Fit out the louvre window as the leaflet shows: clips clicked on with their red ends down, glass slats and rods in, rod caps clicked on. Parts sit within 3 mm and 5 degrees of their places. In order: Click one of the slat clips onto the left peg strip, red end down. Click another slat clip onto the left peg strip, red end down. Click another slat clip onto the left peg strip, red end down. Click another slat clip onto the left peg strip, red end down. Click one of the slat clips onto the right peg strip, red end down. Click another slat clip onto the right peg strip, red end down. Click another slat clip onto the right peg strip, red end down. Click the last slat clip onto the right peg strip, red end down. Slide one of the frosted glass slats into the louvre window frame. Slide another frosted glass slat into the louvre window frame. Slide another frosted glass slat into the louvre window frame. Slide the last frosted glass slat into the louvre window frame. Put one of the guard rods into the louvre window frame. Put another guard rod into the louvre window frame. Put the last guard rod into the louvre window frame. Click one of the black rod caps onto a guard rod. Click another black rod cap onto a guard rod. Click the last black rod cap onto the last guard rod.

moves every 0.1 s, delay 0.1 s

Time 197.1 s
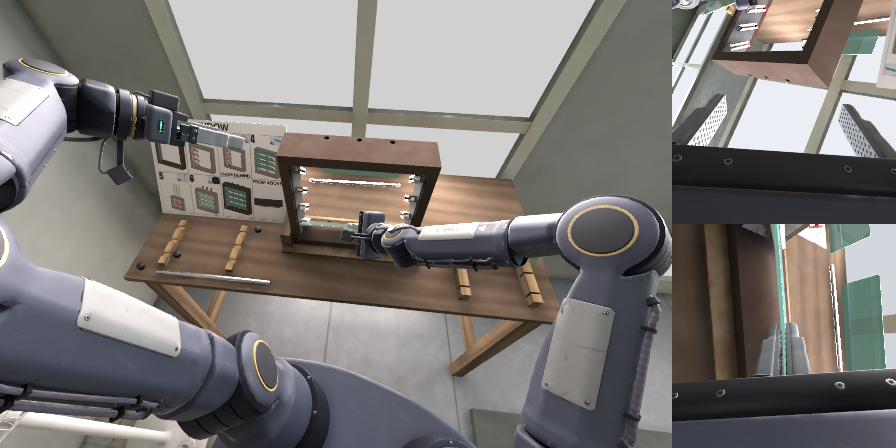C551 R509662374459562567507429570003e580574300 L452582362574554540438532571110e439535268

hold
hold
R501502502
R501501501500501499512
hold
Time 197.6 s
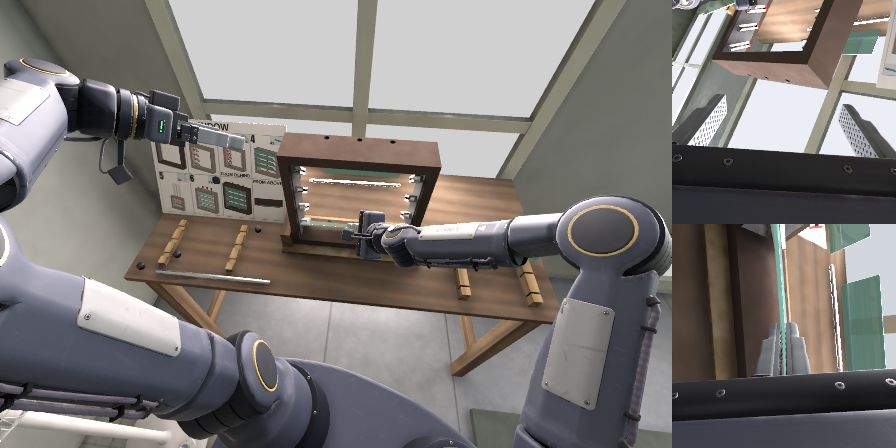C551 R509662374459562567507429570003e580574300 L452582362574554540438532571110e439535268

R501501501500500500500
hold
hold
hold
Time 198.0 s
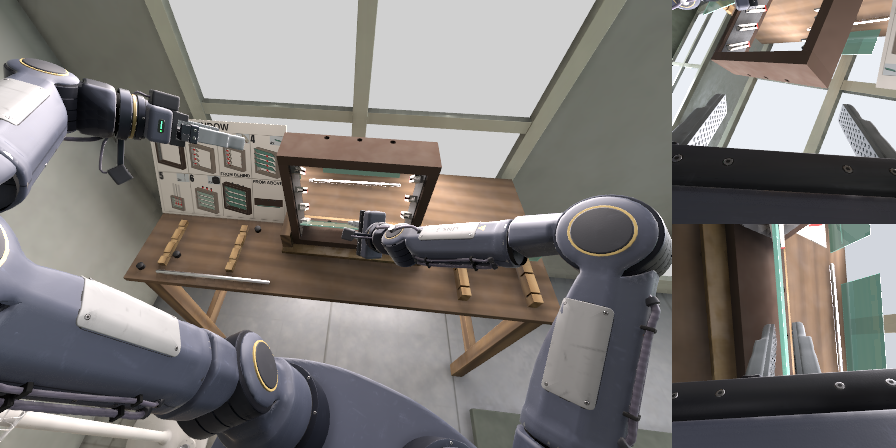C551 R509663374460562567508429570015e580574299 L452582362574554540438532571110e439535268

hold
hold
hold
R500493493
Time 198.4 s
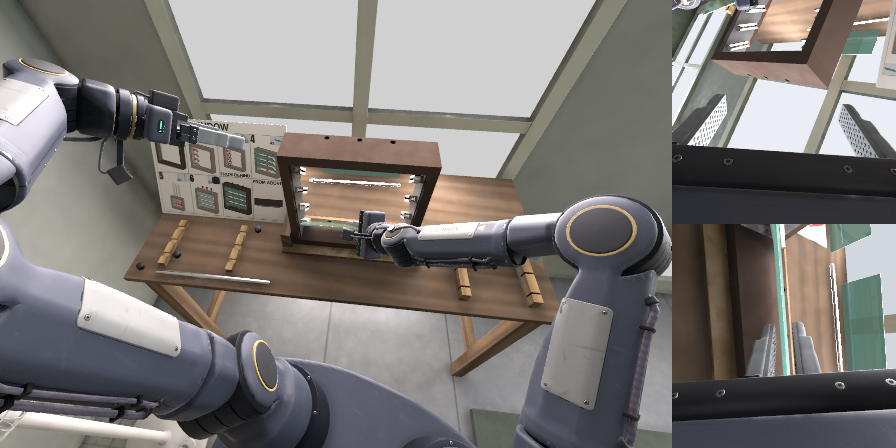C551 R509663374460562567507429570015e580574299 L452582362574554540438532571110e439535267

R499486486
R499482481
R500480478499500499500
R511483477496503494500
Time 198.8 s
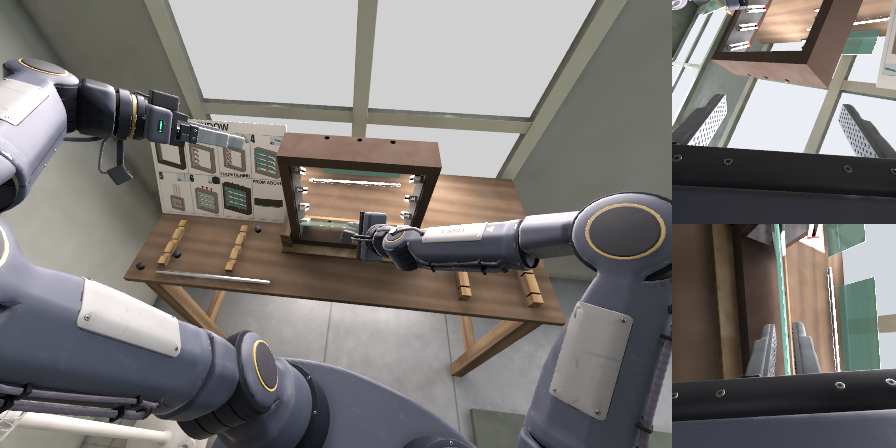C551 R509657368460562567507429570015e580569296 L452582362574554540438532571110e439535267

R524487478493506490500
R537492481492508488500
R546497485493509487500
R550500489494510489500
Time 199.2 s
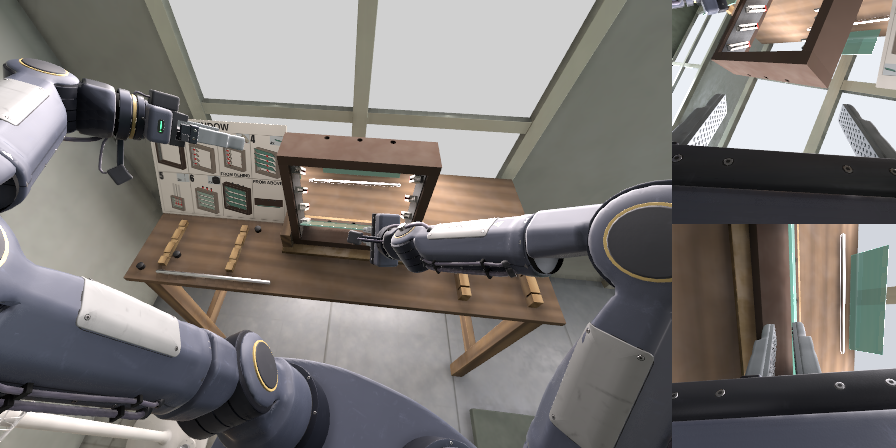C551 R521652359476573564504435576015e568551283 L452582362574554540438532571110e439535268

R552501492495510491510
R554502493494509494500
R554502494493507497500
R553501496492506500500e482502501
